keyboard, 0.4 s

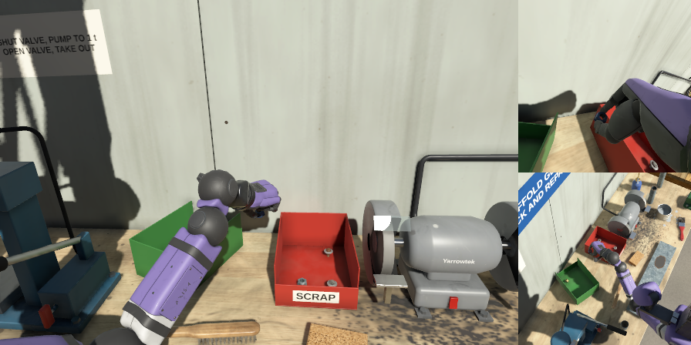R -18 416 774, 0 89 46, 74 -30 60, 1, tips 15 31 122, 16 62 122, 7 33 70, -8 29 64, -17 31 57. Camera 570, -2 37 93, 100 5 0

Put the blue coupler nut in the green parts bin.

> a88 w16 k1 q15 l3 x1
